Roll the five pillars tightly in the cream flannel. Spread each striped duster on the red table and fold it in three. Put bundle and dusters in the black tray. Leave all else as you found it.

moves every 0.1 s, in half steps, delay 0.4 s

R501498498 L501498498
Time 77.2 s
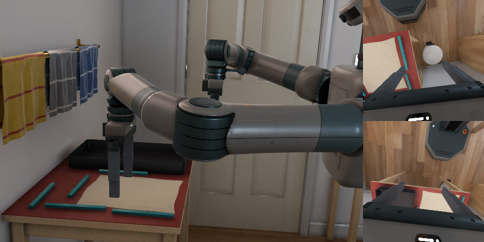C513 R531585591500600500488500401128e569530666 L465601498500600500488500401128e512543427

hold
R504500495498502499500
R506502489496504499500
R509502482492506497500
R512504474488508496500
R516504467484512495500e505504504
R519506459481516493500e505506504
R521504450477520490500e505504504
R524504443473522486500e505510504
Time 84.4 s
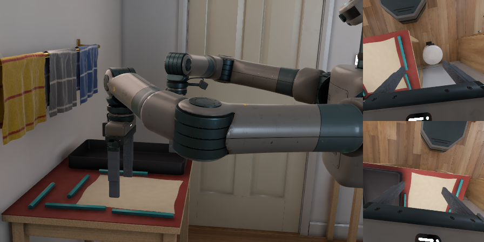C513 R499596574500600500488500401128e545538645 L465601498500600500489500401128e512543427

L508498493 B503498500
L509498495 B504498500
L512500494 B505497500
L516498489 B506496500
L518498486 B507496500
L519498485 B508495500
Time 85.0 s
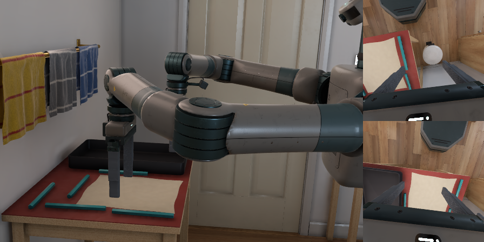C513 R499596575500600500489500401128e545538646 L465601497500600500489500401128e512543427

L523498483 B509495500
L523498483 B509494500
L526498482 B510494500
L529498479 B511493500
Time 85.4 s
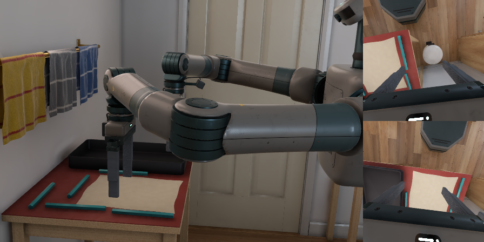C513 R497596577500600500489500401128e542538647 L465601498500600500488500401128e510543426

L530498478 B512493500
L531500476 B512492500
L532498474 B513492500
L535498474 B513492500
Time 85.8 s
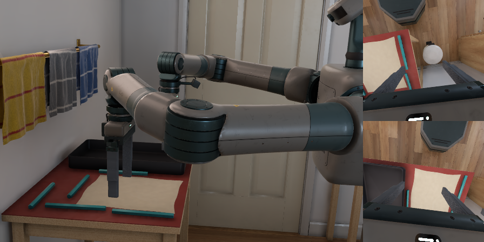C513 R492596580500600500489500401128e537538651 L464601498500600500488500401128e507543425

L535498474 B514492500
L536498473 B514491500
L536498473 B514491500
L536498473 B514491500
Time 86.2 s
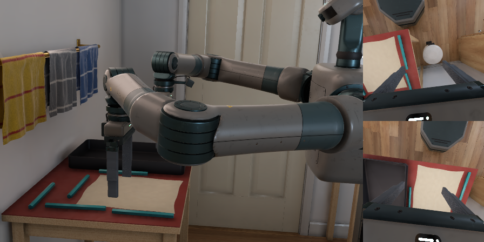C513 R488596583500600500489500401128e533538654 L464601498500600500488500401128e505544424

L538498474 B514491500
L536498473 B514491500
L536498473 B514492500
L536498473 B514492500
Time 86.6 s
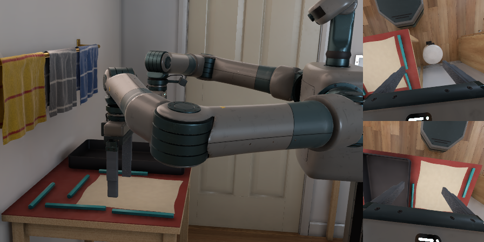C513 R482596588500600500489500401128e528538659 L464601498500600500489500401128e502544423

L535498474 B514492499
L535498474e518496473 B513492500
L534498476 B513492500
L532498474 B512492500
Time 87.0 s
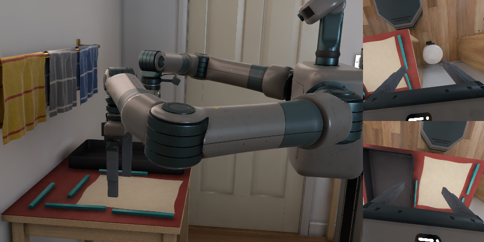C513 R476596593500600500489500401128e521538664 L464601498500600500489500401128e499545421

L530498478 B511493500
L529498479 B511493500
L527498481 B510494500
L523498483 B509495500
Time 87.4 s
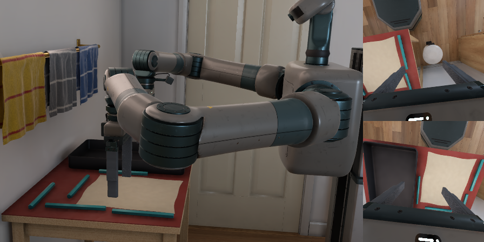C513 R471596597500600500488500401128e516538669 L464601498500600500488500401128e497544420

L522498484 B508495500
L521498486 B507495500
L519498489 B506496500
L516498489 B505497500
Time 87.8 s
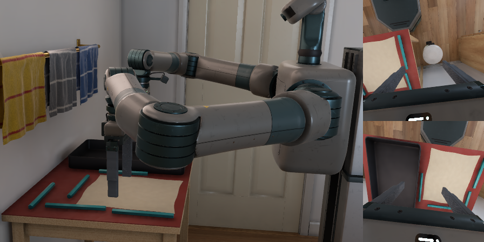C513 R467596600500600500488500401128e512538671 L464601498500600500488500401128e496544420

L513498490 B505498500
L511498493 B504498500
L508498496
hold
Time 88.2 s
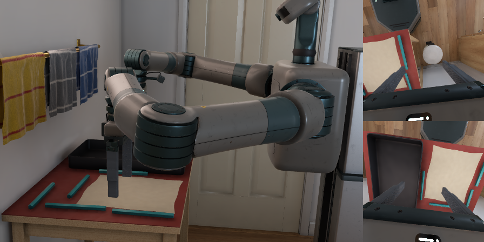C513 R464596603500600500488500401128e509538674 L464601498500600500488500401128e495544419

L506498499
hold
hold
hold
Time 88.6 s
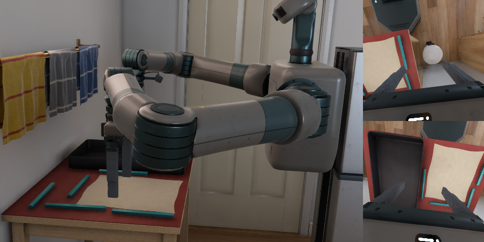C513 R462596604500600500488500401128e508538675 L464601498500600500488500401128e495544419

hold
hold
L509506515500500500488
L515514529500500500466
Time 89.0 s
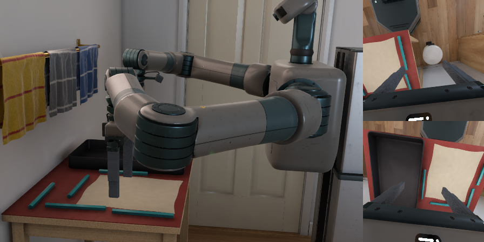C513 R462596603500600500488500401128e508538675 L465601497500600500488500401128e495545419

L525526550
L529534563500500500478
L535540573
L538542575500500500478
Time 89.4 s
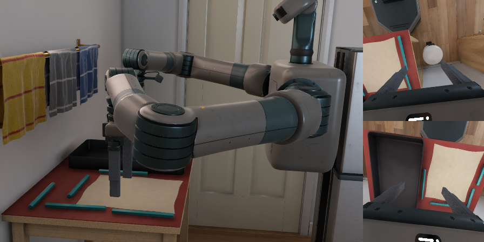C513 R463596603500600500488500401128e508538675 L466602499500600500488500401094e494545420

L538542575
L537540574502500501490
L532534563
L523526548
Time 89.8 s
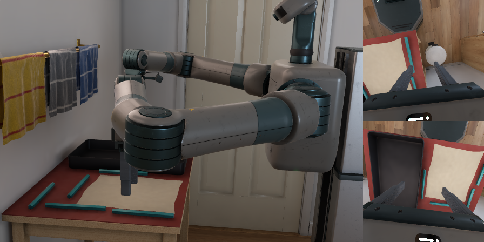C513 R462596604500600500488500401128e508538674 L471609510500600500489500401050e489549428

L515514529500500500500
hold
hold
hold
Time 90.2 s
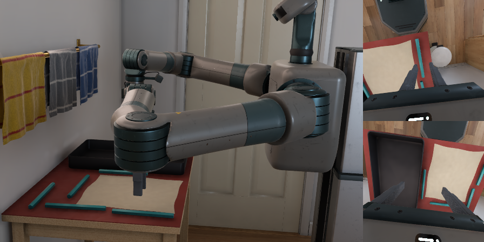C513 R462596604500600500488500401128e508538674 L476615521500600500489500401040e483553437

hold
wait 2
L503496500
hold
hold
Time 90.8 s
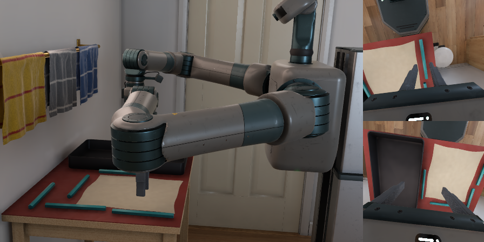C513 R462596604500600500488500401128e508538675 L477616523500600500489500401040e482553438

L504508498500500500497
L504522498500500500494
L504538498
L504548498500500500496e503522500
L504554498e504528498
L504556498
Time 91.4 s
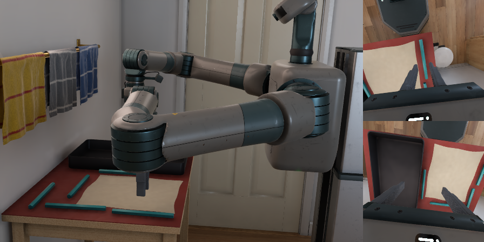C513 R462596604500600500488500401128e508538675 L477616523500600500489500401034e482553438

L505548496
L504536498
hold
L503510500
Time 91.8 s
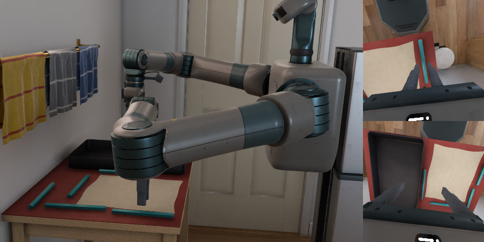C513 R462596604500600500488500401128e508538675 L477624522501600500489500401030e483557438

hold
hold
hold
hold
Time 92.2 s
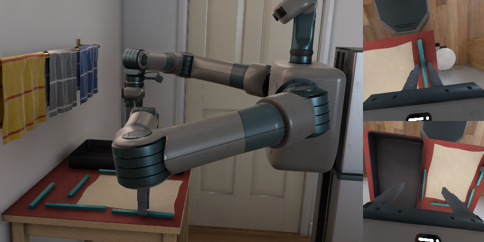C513 R462596604500600500488500401128e508538675 L478630522500600500489500401030e484561438

hold
L500500500
L500502500
L503504500
L503506500
L503506500
L500506500
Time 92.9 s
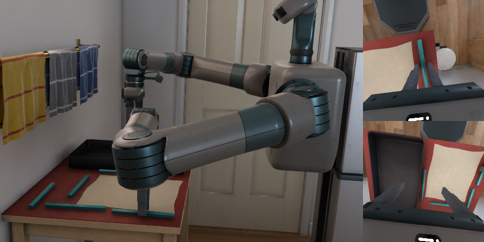C513 R462596604500600500488500401128e508538675 L477631522500600500489500401030e484562438

L500504500
L502504501
L503504500
L503506500
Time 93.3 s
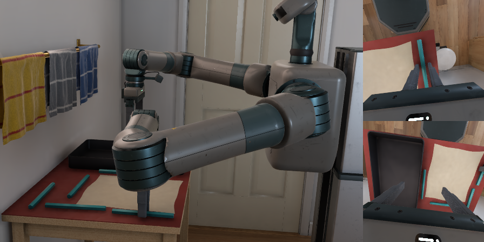C513 R462596604500600500488500401128e508538675 L478632522500600500489500401030e484563438

L503506500
L503506500
L503498500
hold
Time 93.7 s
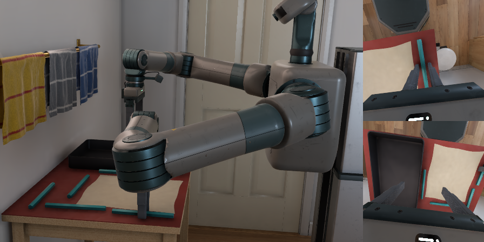C513 R462596604500600500488500401128e508538675 L478633522500600500489500401030e484563438

hold
hold
hold
L500498500
hold
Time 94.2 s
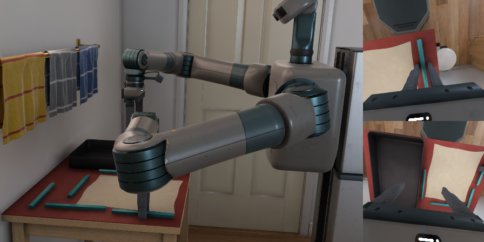C513 R462596604500600500488500401128e508538675 L478633522500600500489500401030e484563437

hold
L499498502502500501500
L499496502500500503495
hold
L501498498500500500495
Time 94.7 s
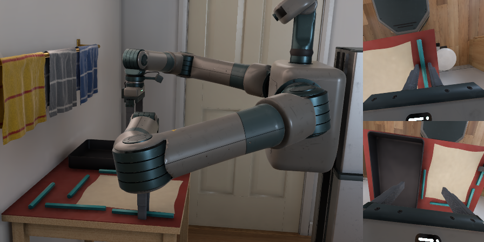C513 R462596604500600500488500401128e508538675 L478633522500600500489500401030e484563438

hold
L501498498500500500495
hold
L502498501500500500495
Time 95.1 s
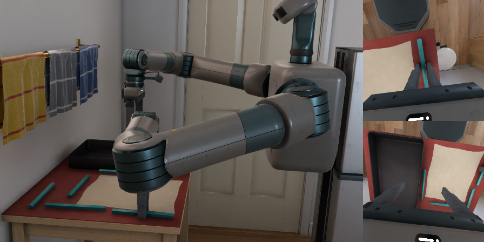C513 R462596604500600500488500401128e508538675 L477633522500600500489500401021e484563438

hold
L502498501500500500495
hold
hold
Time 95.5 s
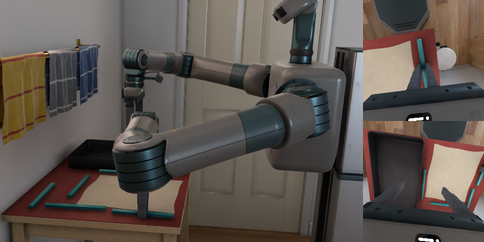C513 R462596604500600500488500401128e508538675 L477633522500600500489500401015e484563437

L503482500
L503468500500502500500
L501456506500506500500
L500454513500514500500
L500464523500524500500
L500476530500534500500
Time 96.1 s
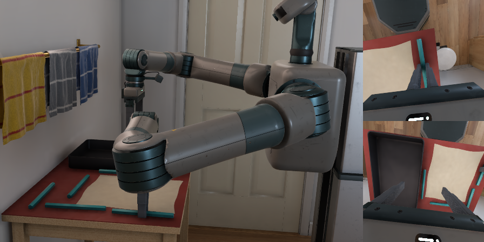C513 R462596604500600500488500401128e508538675 L477633522500600500489500401015e484563438

L500488536500540500500
L499494540500544500500
L499498540500544500500
L501498541500544500500
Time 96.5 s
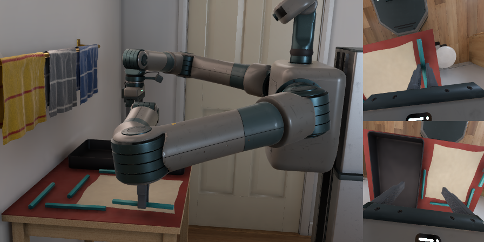C513 R462596604500600500488500401128e508538675 L477626524500600500482500402015e483559439

L499498540502544501500
L499498540502544501500
L499498540502546501500
L499498540499546502500
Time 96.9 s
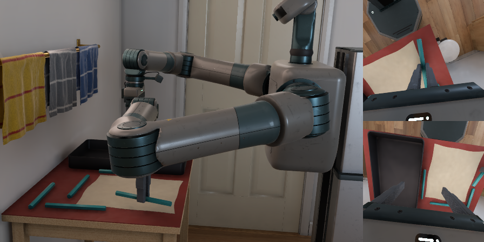C513 R462596604500600500488500401128e508538674 L477625531500600500456500410015e479559447

L498498542499544502500e484494543
L498498542500544500500e485492542
L501498541500544500500
L499498540500544500500
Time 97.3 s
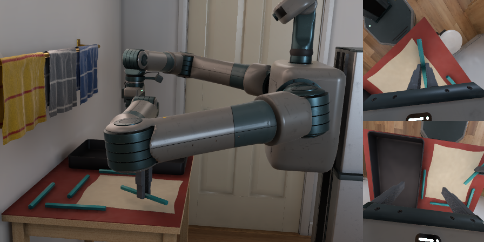C513 R462596604500600500488500401128e508538674 L476625537500600500434500424015e476558453

L499498540502544501500
L499498540502544501500
L499498540502544501500
L499498540500544500500
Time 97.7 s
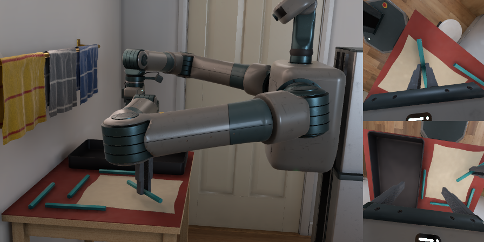C513 R462596604500600500488500401128e508538674 L476625544500600500419500441015e475557459

L499498540500546500500
L499498540500546500500
L499498540500544503500
L499500537500544503500
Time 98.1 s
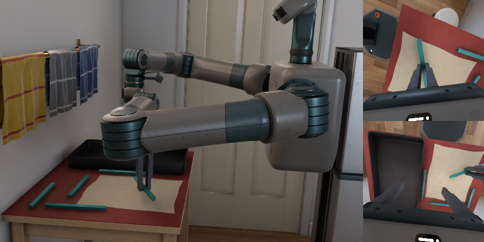C513 R462596604500600500488500401128e508538674 L476625550500600500407500463015e473557465

L500506536502540501500
L500514530500536500500
L501524521500524500500
L500528510
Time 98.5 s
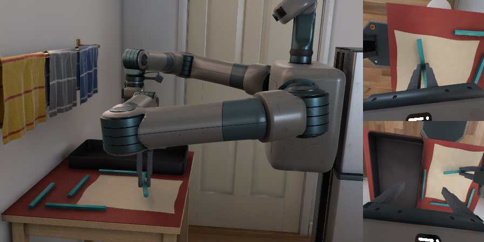C513 R462596604500600500488500401128e508538675 L475625557500600500401500489015e472557472

L502522504
hold
hold
hold
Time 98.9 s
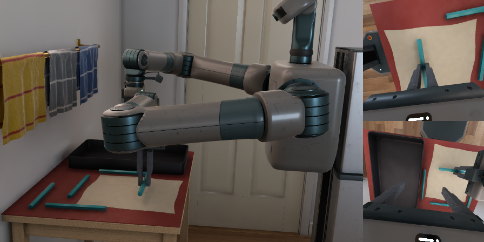C513 R462596604500600500488500401128e508538675 L475628563500600500401500511015e471558478

hold
L501500498
L501502498
L501504498
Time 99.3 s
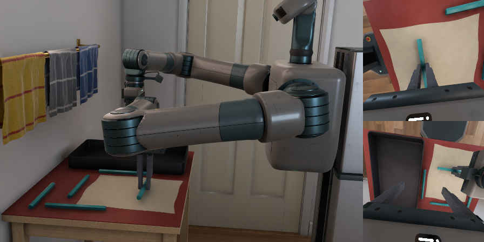C513 R462596604500600500488500401128e508538675 L475630563499600500401499512015e471559479

L501504498
L501506498
L501506498
L501506498
L501504498
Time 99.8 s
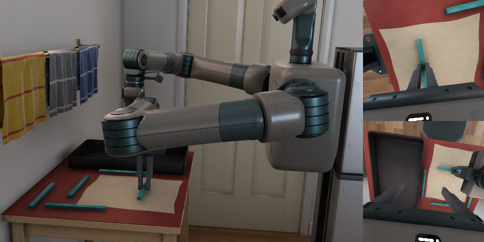C513 R462596604500600500488500401128e508538675 L475631563499600500401499512015e471560479

L501504498
L501506498
L501506498
L501506498
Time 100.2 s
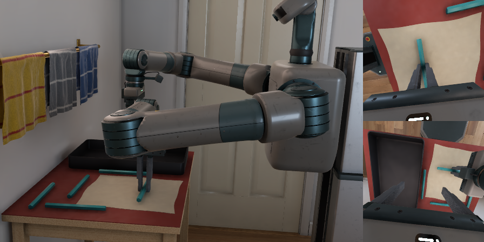C513 R462596604500600500488500401128e508538675 L475632563499600500401499512015e471561479

L503504500
L501498498
hold
L501498498
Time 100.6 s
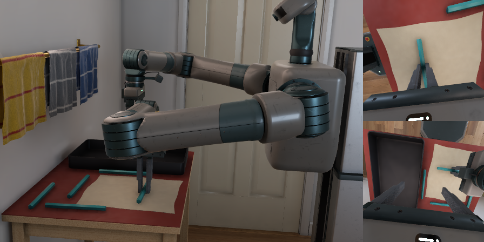C513 R462596604500600500488500401128e508538675 L475633563499600500401499512015e471561479

hold
hold
hold
L503498500498500499513
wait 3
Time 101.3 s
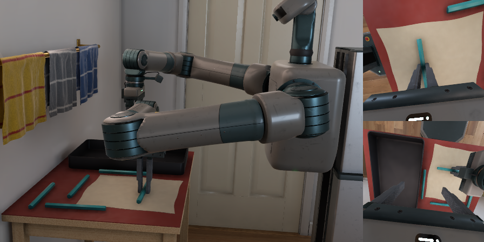C513 R462596604500600500488500401128e508538675 L475633563499600500401499511015e471561478

hold
L502486497
L502472497
L502456497
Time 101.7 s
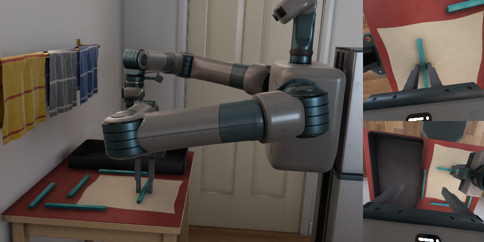C513 R462596604500600500488500401128e508538675 L475633563500600500401500512028e471561479

L501446498
L501450498
L503460500
L501474498
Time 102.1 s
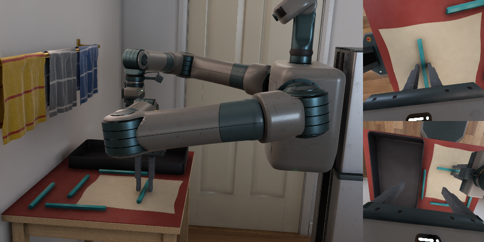C513 R462596604500600500488500401128e508538675 L475631563500600500401500511028e471560479

hold
hold
hold
hold
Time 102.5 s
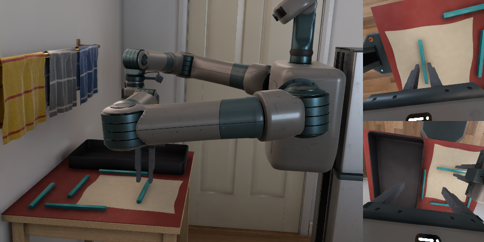C513 R462596604500600500488500401128e508538675 L475623563500600500401500511028e471556479

R501502498502500501496 L495498494500492500500
R500504497503500500488 L485498486500484500500
R496510495 L474498478500472500500
R494514495506498499493 L464500472500464500500
R494516495507498501500 L459500468502458501500
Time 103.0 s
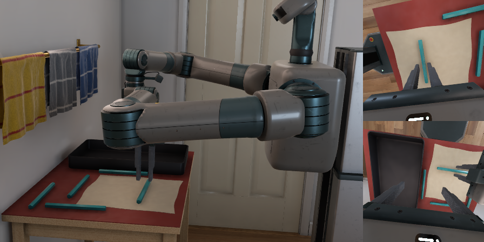C513 R462596604500600500488500401128e508538675 L475622563500600499401500511028e471555479

R494516495507498501492 L456498469502456501500
R494516495507500501500 L457498467500456500500
R492516497506500499493 L457498467500456500500
R492516497506500499500 L456498466500456500500
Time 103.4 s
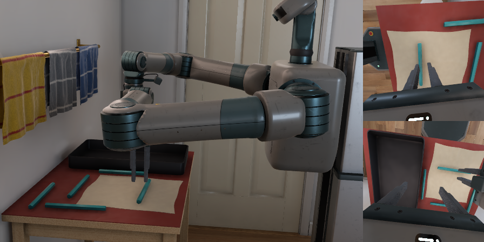C513 R462598603501600502489502401109e507538673 L470622560500600499400500495028e471555476

R494516495506498499492 L456498469500456500500
R494516495507498501500 L454498467499456502500e504498478
R494516495507498501493 L456498469499456502500e504496478
R492516497507500501500 L456498469500456503500e504496478
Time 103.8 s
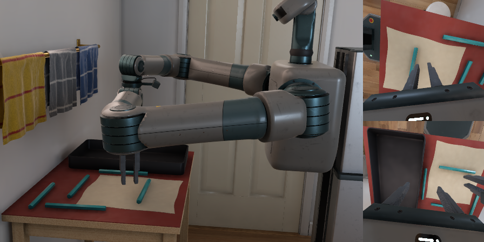C513 R460601603501600506489506401094e505540670 L462622554501600500405501467028e472556470

R494518495507500501492 L456498469502456501500
R492518497507500501500 L457498467500456500500
R492516497506498499493 L457498467500458500500
R492516497506498499500 L457498467499458502500
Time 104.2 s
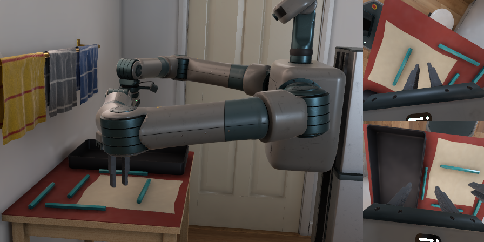C513 R459604602501600510490510401079e503540668 L455622549500600500415500447028e472555467

R494516495506498499492 L456498469499456502500
R494516495507500501500 L456498469499456502500
R492516497507500501493 L456498469500456500500
R492516497507500501500 L456498469500456500500
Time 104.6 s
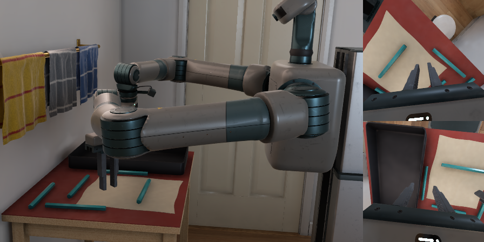C513 R457607602501599513491513401064e501541665 L448622544501600500431501428028e473555464

R494516495506498499492 L456498469500456500500
R494516495506498499500 L456498469499456502500
R494516498507498501493 L456498469500456503500e500494497
R494516498 L459500468500456503500
